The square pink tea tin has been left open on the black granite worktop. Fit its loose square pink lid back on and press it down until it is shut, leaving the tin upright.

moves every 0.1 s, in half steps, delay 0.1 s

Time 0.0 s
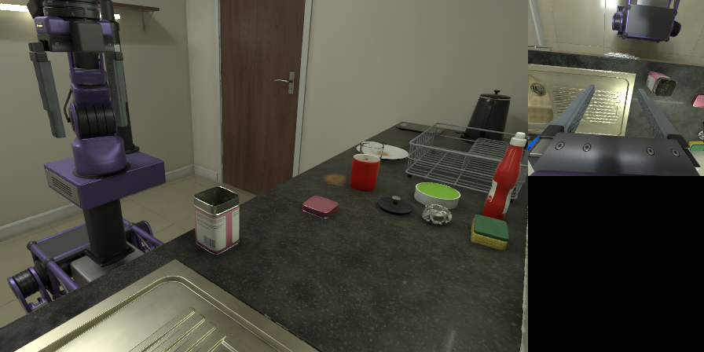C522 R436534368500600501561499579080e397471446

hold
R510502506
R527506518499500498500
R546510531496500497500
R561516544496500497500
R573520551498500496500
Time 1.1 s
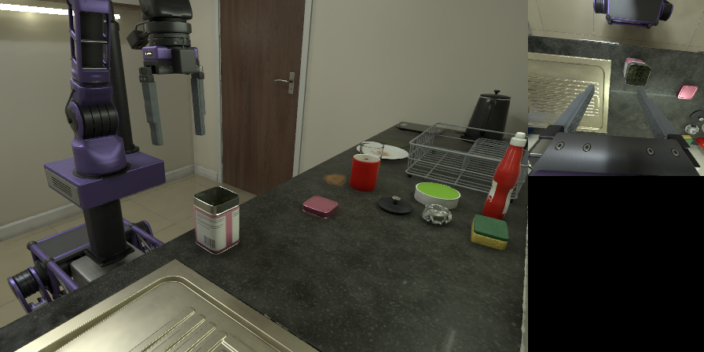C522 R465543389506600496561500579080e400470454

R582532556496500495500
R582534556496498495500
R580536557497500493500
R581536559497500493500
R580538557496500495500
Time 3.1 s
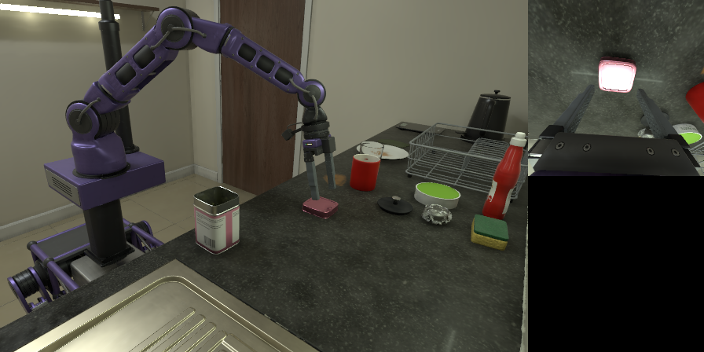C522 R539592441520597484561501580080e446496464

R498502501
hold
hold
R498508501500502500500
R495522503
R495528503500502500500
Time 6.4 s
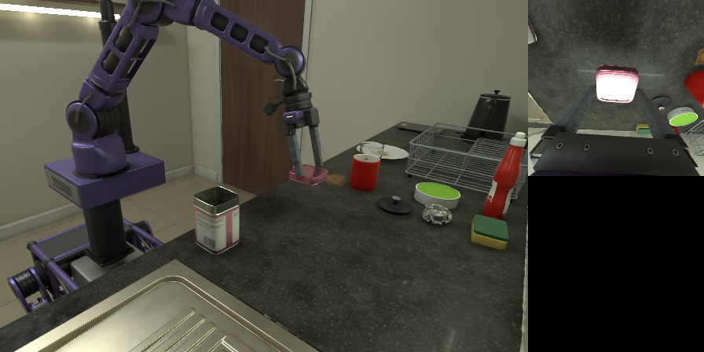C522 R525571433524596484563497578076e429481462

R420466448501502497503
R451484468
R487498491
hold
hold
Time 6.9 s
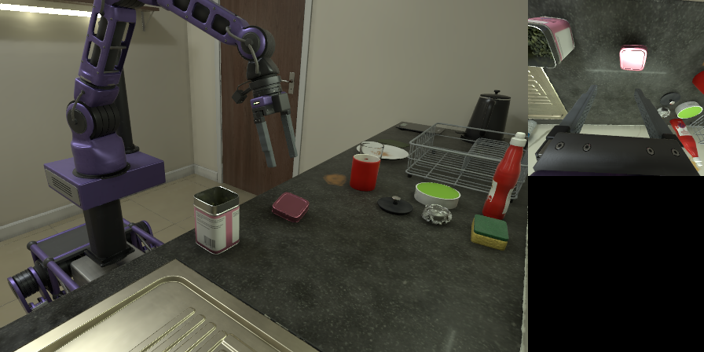C522 R510564423527595484564495577070e416474461

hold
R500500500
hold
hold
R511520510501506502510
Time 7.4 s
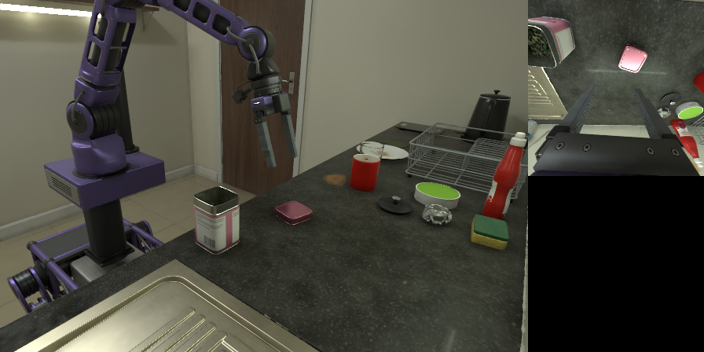C522 R510564423526595484564495577070e416474461

R524542522499512503500
R533570531500518504500
R531588532501522506500
R529592528501522506500
R525584524500520504500
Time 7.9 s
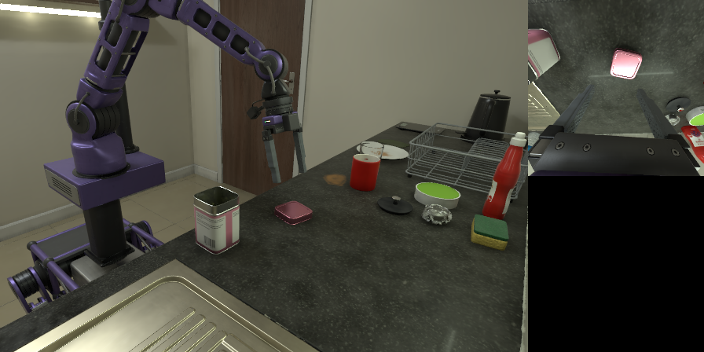C522 R516578428520596481573498568080e427480463

R516564515499512503500
R508544507499506503500
R502520504
R501506502
hold
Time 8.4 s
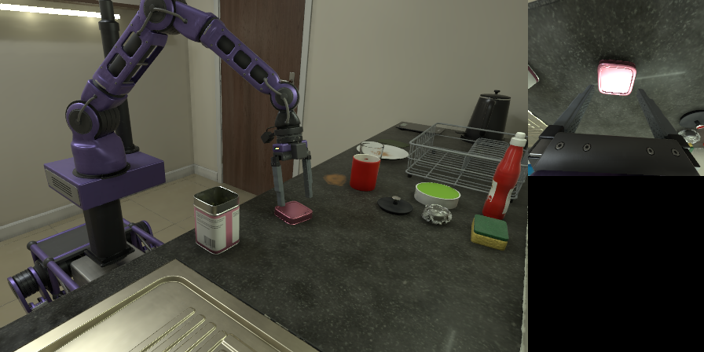C522 R520593432515597479580501560080e437487465

hold
R498512501
R497522499
R497524499
R500520500
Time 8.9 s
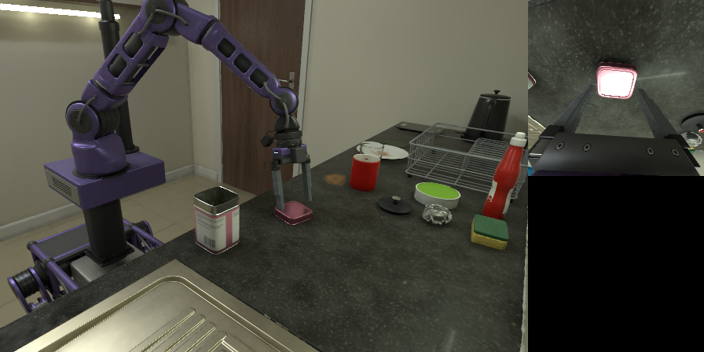C522 R520596432515597479580500560080e438488465

R500514500
R500508500
R500502500501502497500
hold
R500500500500500500500
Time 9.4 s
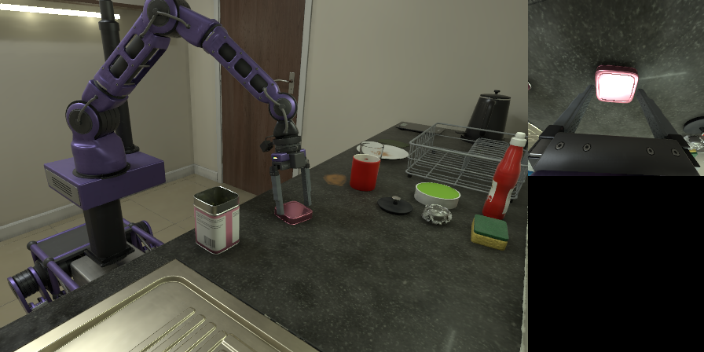C522 R520599432516597479581499559080e439489465

R500500500500500500497
R500500500500500500500
R500502500
R500506500500500500497
R500510500
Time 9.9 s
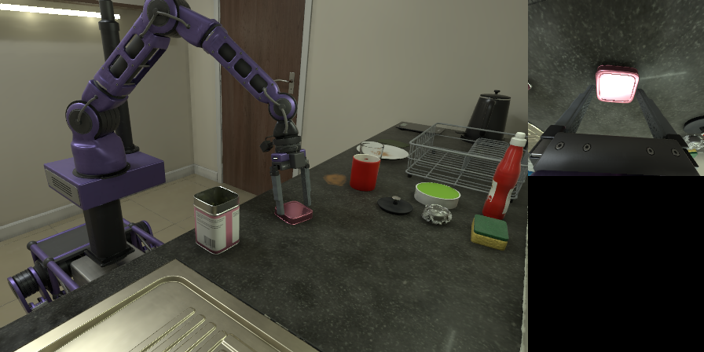C522 R520599432516597479581499559078e439489465

R500514500
R500514500501500502490
R500514500501500502490
R500514500500500500490
hold
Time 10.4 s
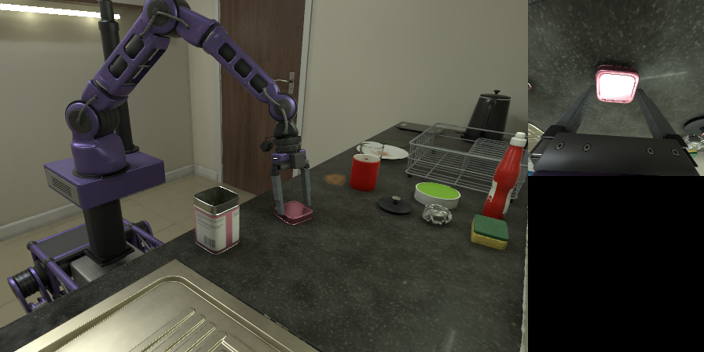C522 R520599432516597479581499559077e440489465

hold
R500500500
R497482499
R494452496500498500500
R490430494499494498500
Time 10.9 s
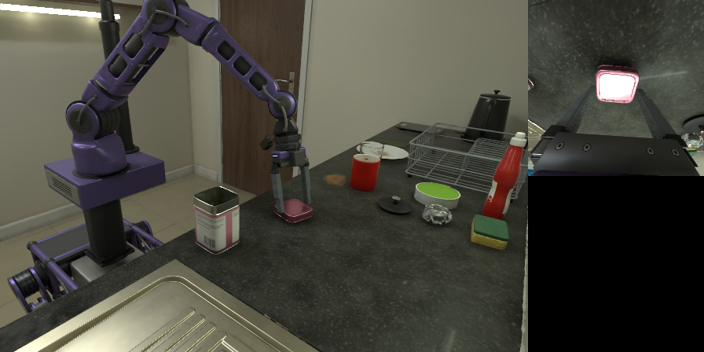C522 R519596432516597479581500559077e438488465

R483416488500492496500
R473410480500492496500
R461414470500492496500
R451424463500492496500
R441436455500490496500
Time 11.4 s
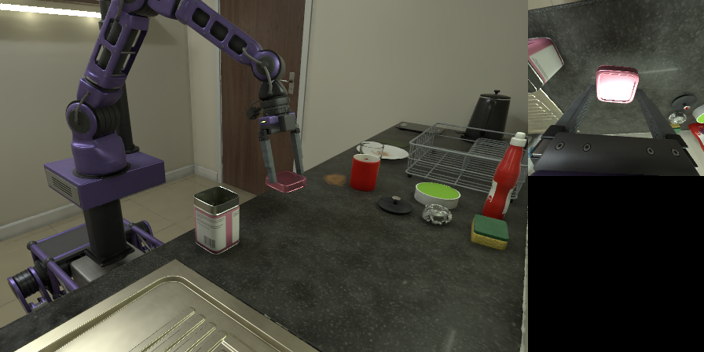C522 R512573426522596480576496565077e424478464

R432446450498490496500
R425460445500492496500
R421472442500492496500
R421484440500490496500
R421490442498490496500
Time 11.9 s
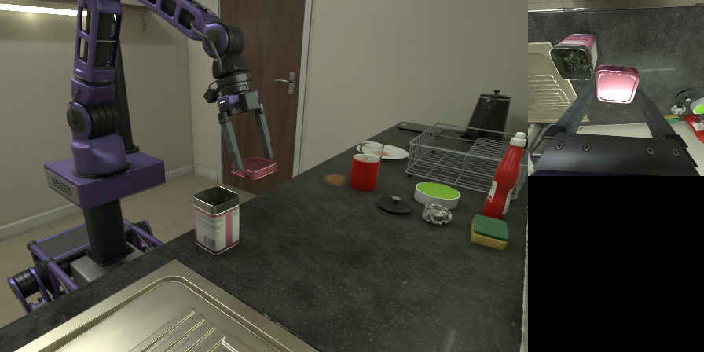C522 R492562412528594482569493572077e405469462

R430496447498492496500
R441500455499494498500
R459504469
R473502480
R486502489
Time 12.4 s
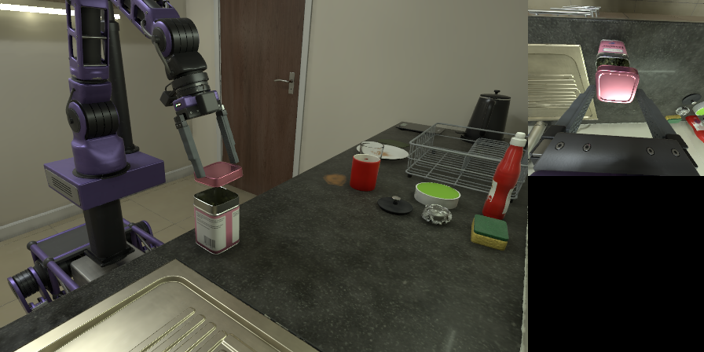C522 R477561400531593483565492576077e395467462

hold
hold
hold
R500518500497502499500
R500534500497504499500
R498536501
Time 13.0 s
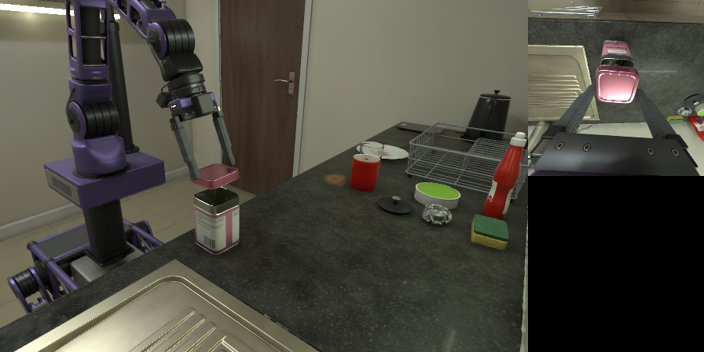C522 R476563399531593482565492575077e395467462

R497530499
R500522500
R503514501
R507506501
R511504499
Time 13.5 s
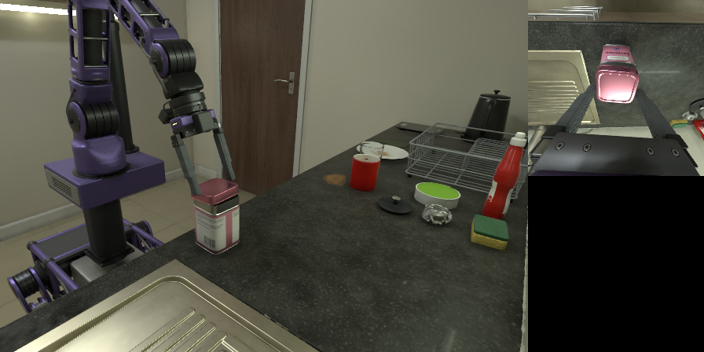C522 R476570399531593481566493574077e398468460

R509504500500500504500
R504506500498500510500
R503508501498500514500
R502510499500500518500
R502512499499500512500
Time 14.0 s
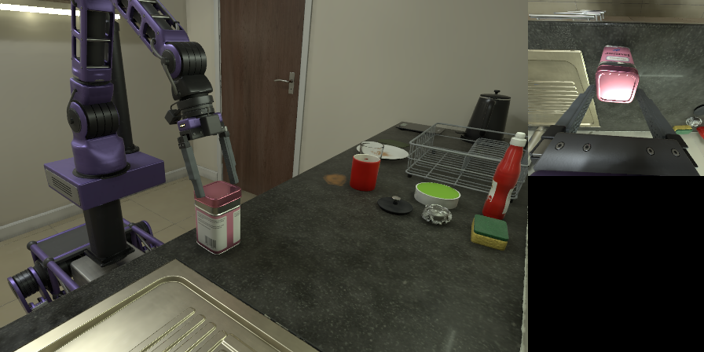C522 R477572399525595481567498574077e401469459

R500514500500500504500
R498512501
R500512500
hold
hold
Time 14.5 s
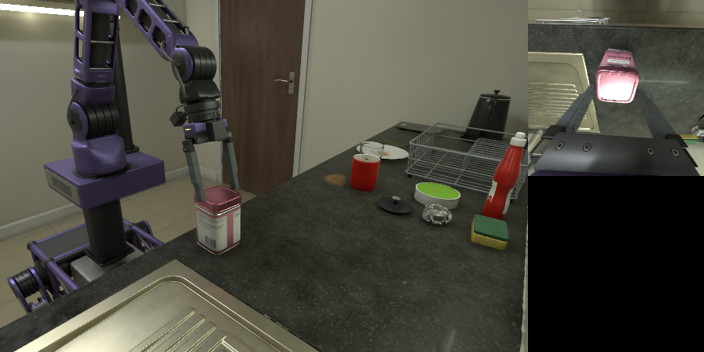C522 R477574399520596481567501575077e405470458

R498514501
R498518501
R498524501
R500528500
R500530500
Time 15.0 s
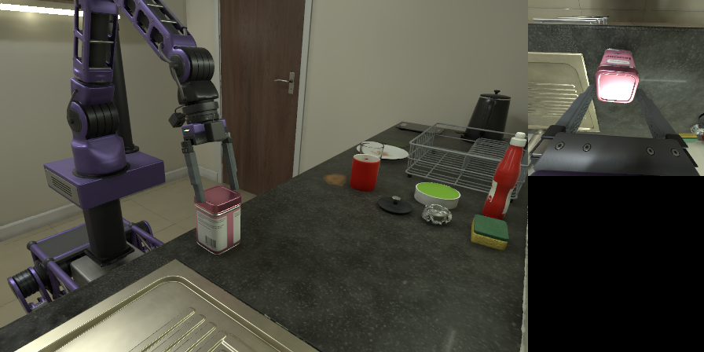C522 R477574399521596481567500575077e404470458

R500528500
R500518500
R500508500
R500500500
R500494500
R500488500
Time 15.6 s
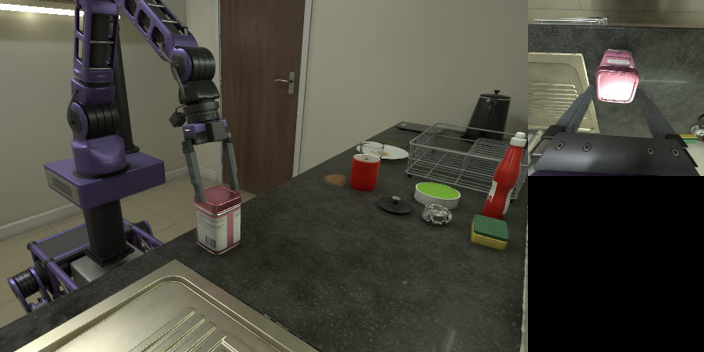C522 R477574399520596481567501574077e404470458

R501484502
R500488500
hold
hold
hold
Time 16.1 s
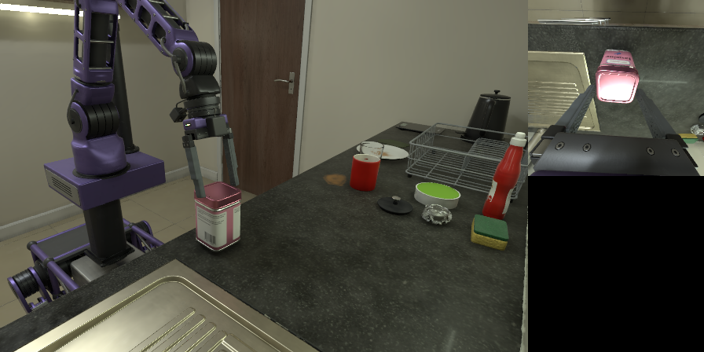C522 R477572399519596481567501575077e404470458

R500508500
R500516500
R500514500
R498506501500500500510
R498504501
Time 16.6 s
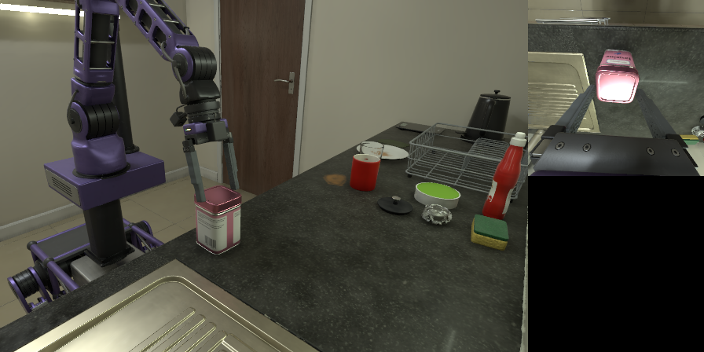C522 R477574399520596481567501575078e405470458

R500504500
R501494502
R499478503
R494456505
R487440511
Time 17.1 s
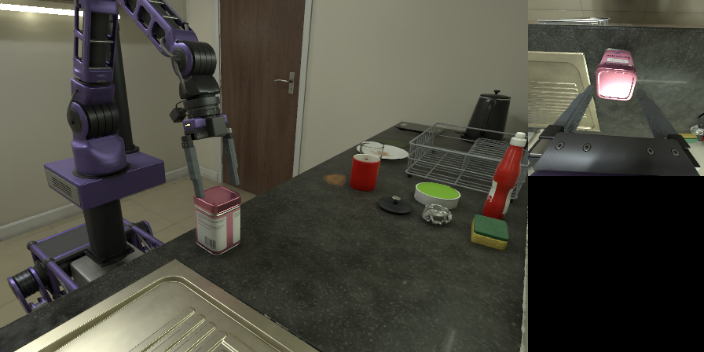C522 R477571399519596481567501575080e404470459

R478432519
R471434527
R470448525
R476466520
R485484511
